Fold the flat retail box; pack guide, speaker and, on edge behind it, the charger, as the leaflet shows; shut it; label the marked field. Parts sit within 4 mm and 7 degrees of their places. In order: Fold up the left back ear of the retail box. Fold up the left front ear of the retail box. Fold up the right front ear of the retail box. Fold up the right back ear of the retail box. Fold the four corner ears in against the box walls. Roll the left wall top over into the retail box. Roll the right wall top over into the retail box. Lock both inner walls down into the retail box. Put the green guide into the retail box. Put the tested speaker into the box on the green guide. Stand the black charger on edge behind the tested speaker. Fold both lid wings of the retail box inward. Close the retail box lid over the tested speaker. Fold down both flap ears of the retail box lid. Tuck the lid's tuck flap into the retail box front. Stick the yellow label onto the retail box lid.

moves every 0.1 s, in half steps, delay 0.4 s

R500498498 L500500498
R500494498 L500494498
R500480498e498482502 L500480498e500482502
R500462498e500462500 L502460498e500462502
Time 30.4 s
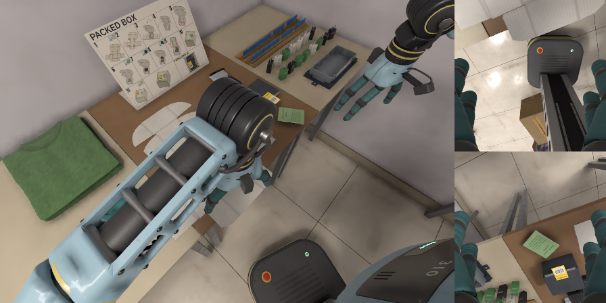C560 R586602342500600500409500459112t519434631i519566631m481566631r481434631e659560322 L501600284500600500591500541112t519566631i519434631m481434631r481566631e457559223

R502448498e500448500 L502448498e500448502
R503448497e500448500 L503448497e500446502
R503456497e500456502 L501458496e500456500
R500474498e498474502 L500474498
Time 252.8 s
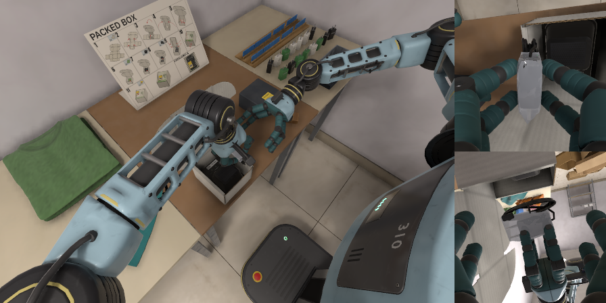C560 R517622332432541439559481421105t519439631i519561631m481561631r481439631e627574359 L502621318521595521425530441018t519517631i519483631m481483631r481517631e460560236

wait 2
R495502495496510489500t500506500i500493500m500493500r500506500 L495500497500514508500
R492506492491520475500t500512500i500487500m500487500r500512500 L490500498501528515500
R490510490487526466500t500512500i500488500m500488500r500512500 L484500496500538518500
R490510490487526466500t500512500i500488500m500488500r500511500 L484500498500540520500
R488510489487526466500t500512500i500488500m500488500r500512500 L482502496500540520500
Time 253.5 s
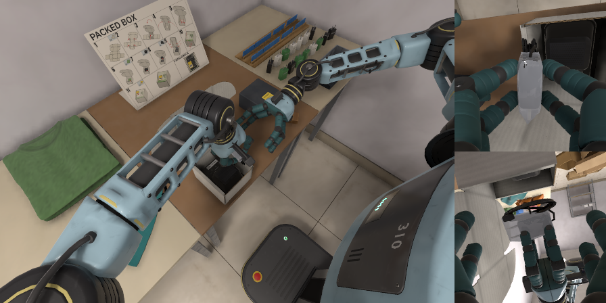C560 R517622332432541439559482421105t519439631i519561631m481561631r481439631e627574359 L502621318521595521425530441018t519517631i519483631m481483631r481517631e460560236

R488510489488528464500t500512500i500488500m500488500r500512500 L484502496501540523500
R488510489488528464500t500505500i500489500m500489500r500511500 L484500496501540521500
R488510491488528464500t500505500i500495500m500495500r500505500e465462511 L484500496501540521500e503498505
R488510491488528464500t500501500i500499500m500499500r500500499 L482500496500540520500e506492510
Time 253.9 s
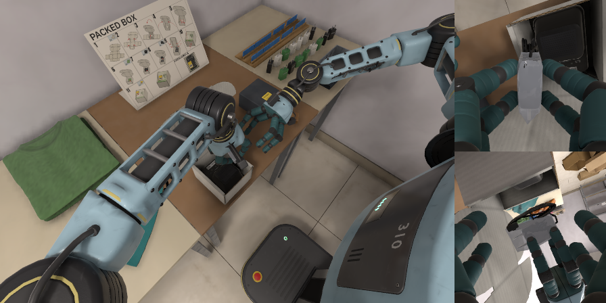C560 R516625331432550446542465416075t519455631i519546631m481546631r481453631e625571360 L499621318514597517410520460018t519517631i519483631m481483631r481517631e461559239

R488510491488528464500t500508499i500490499m500490499r500509499 L482500496499540522500
R488510491488528464500t500502500i500498500m500498500r500503500 L484500496499540522500
R490510492488528464500t500507499i500489499m500489499r500512499e456470504 L484502496499540522500
R490510492489528465500t500498500i500503500m500503500r500499500e458476503 L484502496500540520500
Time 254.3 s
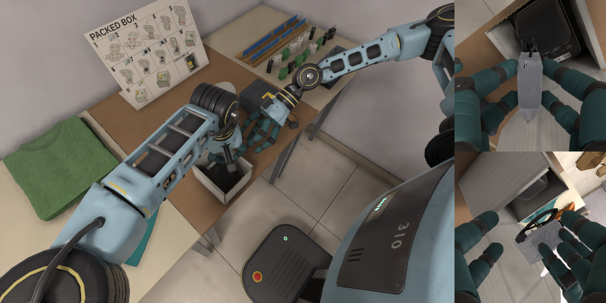C560 R513627330435560453518452414056t519464631i519536631m481536631r481463631e619565362 L496622318506599515402508484018t519517631i519483631m481483631r481517631e462558240

R488510491489528467500e456488502 L484500496500540520500
R486510491487528466500 L484500496501540521500
R486510489487528466500 L484500496501540521500
R488512491488526464500 L485502495500540520500
